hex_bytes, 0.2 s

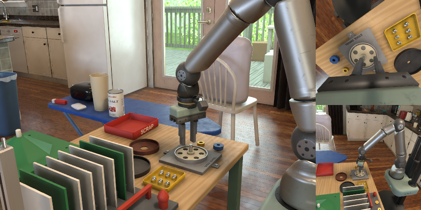R 88 450 986, 0 100 0, -87 0 -50, 31. Base. Camera 533, -1 32 95, 100 2 0

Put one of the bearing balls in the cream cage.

902A007BD7FE7FD61CB86800800800
